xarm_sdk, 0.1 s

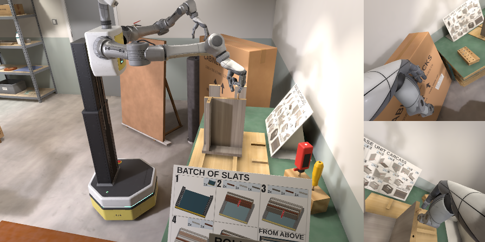R 789 -562 1087, 0 -1 -100, 88 -47 1, 6, tips 16 35 135, 17 67 136, 7 47 80, -11 43 71. L 650 294 1186, -17 0 -98, -97 16 17, 67, tips 12 -9 134, 25 -93 135, 7 -93 136, -12 -93 132. Base. Camera 568 -1710 1509, -3 89 -45, 100 2 -3
right.set_servo_cartesian([788.9, -561.6, 1086.8, 179.6, 0.4, 62.1])
right.set_gripper_position(47)
right.move_thumb(15.9, 34.6, 134.5)
right.move_index(16.6, 66.6, 136.0)
right.move_middle(6.6, 46.5, 79.7)
right.move_ring(-10.5, 43.4, 71.2)
left.set_servo_cartesian([650.2, 293.7, 1186.3, 170.1, -1.6, -99.3])
left.set_gripper_position(553)
left.move_thumb(11.8, -9.2, 133.8)
left.move_index(25.0, -92.9, 135.4)
left.move_middle(6.7, -92.8, 135.5)
left.move_ring(-11.6, -93.3, 131.6)
base.move(0.0, 0.0, 0.0)

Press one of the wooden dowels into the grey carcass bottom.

right.set_servo_cartesian([785.4, -560.8, 1083.0, 179.8, 0.4, 62.1])
right.move_thumb(15.8, 34.7, 134.0)
right.move_index(16.5, 66.9, 135.9)
right.move_middle(6.5, 46.6, 79.9)
right.move_ring(-10.5, 43.3, 71.0)
left.set_servo_cartesian([649.6, 293.4, 1186.8, 170.1, -1.6, -99.3])
left.move_thumb(12.1, -8.4, 134.2)
left.move_index(25.7, -92.2, 135.4)
left.move_middle(6.7, -92.7, 135.5)
left.move_ring(-11.5, -93.4, 131.6)
